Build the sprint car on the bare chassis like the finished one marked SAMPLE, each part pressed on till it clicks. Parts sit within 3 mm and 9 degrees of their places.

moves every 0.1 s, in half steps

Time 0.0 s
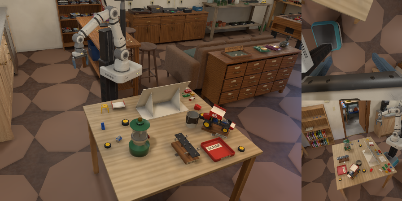C533 R362715700500600500435500424110e421617761

hold
B502500502
B508500506
B517500513
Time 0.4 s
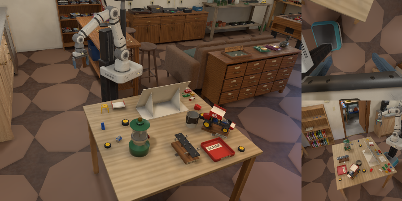C533 R364715699500600500435500424110e422617760

B526501522
B534501531
R504500497 B541501537
B547501544
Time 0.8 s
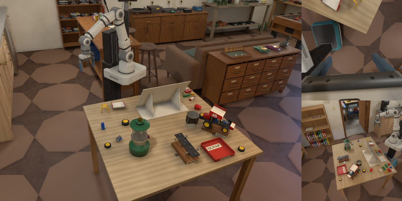C533 R381715686500600500439500420110e434617752

B552501551
B556502555
B558502561
B559503564
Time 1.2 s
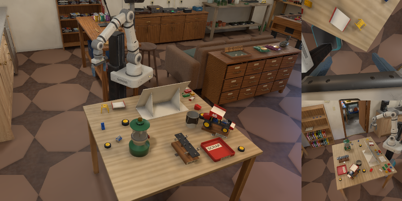C533 R410715668500600500447500415110e455617739

B558503565
R500500500 B556504565
B553505561
B548505556
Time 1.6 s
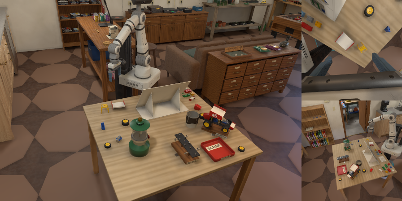C533 R443715652500600500459500409110e479617728

B542505549
B535505540
B527506530
R498500502 B519506519
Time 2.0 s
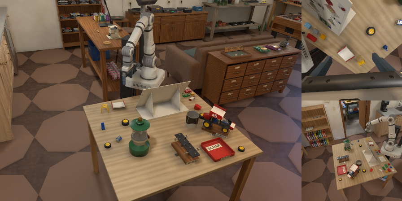C533 R466715643499600500468500405110e496617722

B510506509
R494500501
hold
R498500500
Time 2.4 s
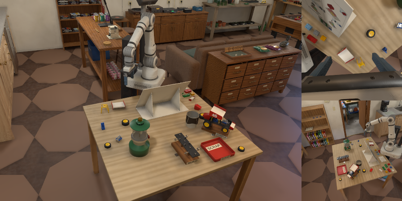C533 R467715643500600500469500405110e498617721

hold
hold
hold
R512500498500500500460 B500500500
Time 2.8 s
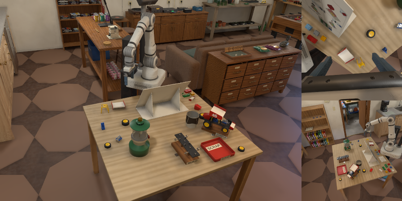C533 R468715643500600500468500405110e498617721

R527500494502500502460
R551500489502502502460
R573500486504502501460
R595502483505502503460
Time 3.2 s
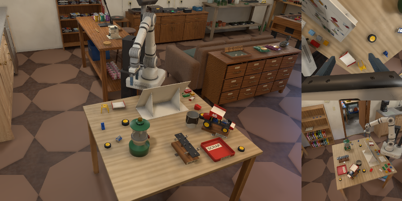C533 R479715640498600503467502405086e501617721

R606502481505502503460
R612502478505502503467
R612502478505502503500
R612500478505502503500
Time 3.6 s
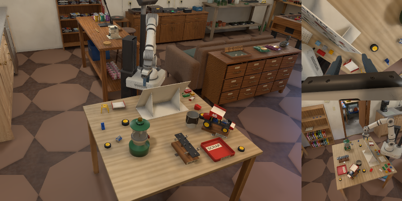C533 R502716636495600506466504406050e506618717

R612500480505504503500
R613498482505504503500
R613502484503504504500
R611504489503502504500
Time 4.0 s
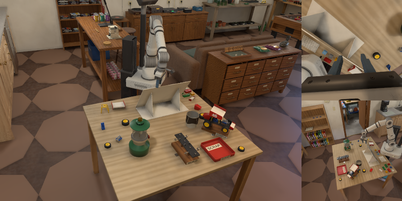C533 R525716632491599508463505407048e513620711

R612510492503502504500
R611518499505502505500
R610526505503504506500
R607534511503504506500
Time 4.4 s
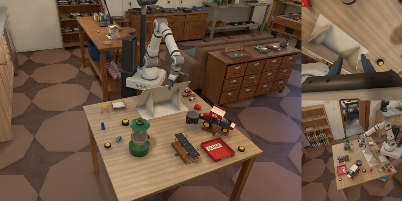C533 R548720632487599511461505408048e523623705

R601540518503502506500
R598548525503502506500
R597552527501502506500
R593556531501502506500
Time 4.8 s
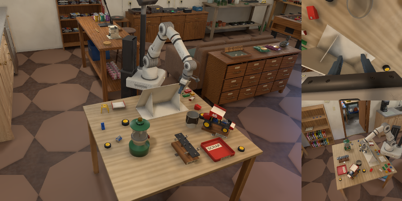C533 R568730637482598512460504409048e534628700

R590558536501500506500
R586560540501502506500
R583562543501502506500
R581562545501502508500
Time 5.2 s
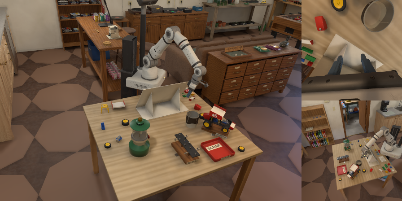C533 R586742645477596513459503409048e547635697

R581562545501500508500
R580564549503500508500
R576564554503502508500
R569566559501502508500
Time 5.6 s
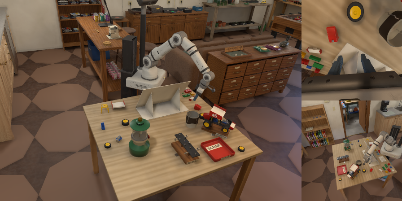C533 R602756655471595515458501409048e561644696

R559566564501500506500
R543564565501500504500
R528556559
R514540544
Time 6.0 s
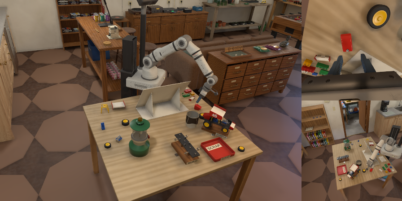C533 R611768667468594515458500409048e571652699

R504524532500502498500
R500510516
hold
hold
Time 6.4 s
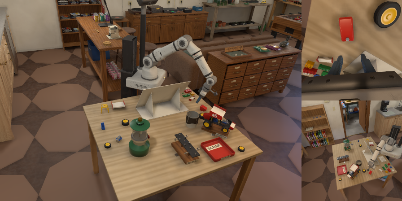C533 R611770670469594515457500410048e573652701

hold
R508500497
R517502494
R533508489500498500500
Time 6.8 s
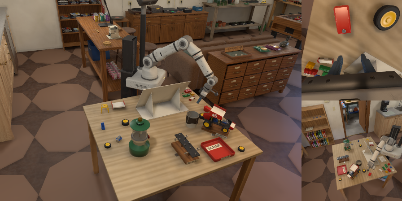C533 R613771669469594515457500410048e573653700

R543510488
R539510489
R527506492
R512502496
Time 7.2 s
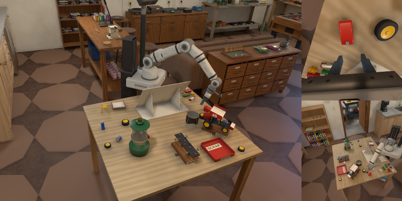C533 R620772667469594515458500409048e578659699

R504500499
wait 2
R508496499
R518492498
R535496493
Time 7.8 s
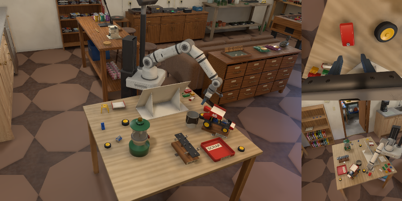C533 R622772667469594515458500409048e578660699

R545502490
R541506490
R527504492498500500500
R512502496
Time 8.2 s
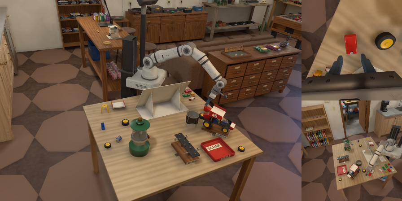C533 R630772665469594515458500409048e582666698

hold
hold
hold
R500508500
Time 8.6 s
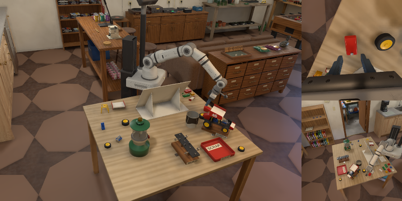C533 R630773665469594514458499409048e583667698

R500522498
R500542498
R500556498
R500556500
